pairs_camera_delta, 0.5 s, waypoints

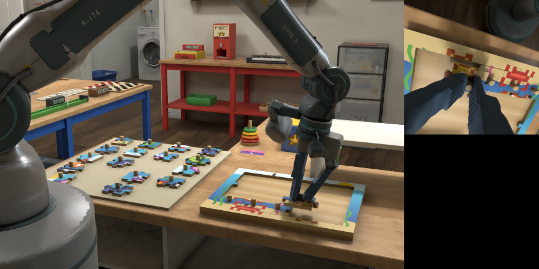R 205 128 1022, -14 93 33, -91 -26 33, 9. Base. Camera 461, 0 -96 -27

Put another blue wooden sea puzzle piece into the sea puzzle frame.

position x=+7 y=+17 z=-2 rotation rx=+0.0 ry=-2.2 rz=-0.8 grip=-9 | base forward=+0 left=+0 turn_left=+0.0
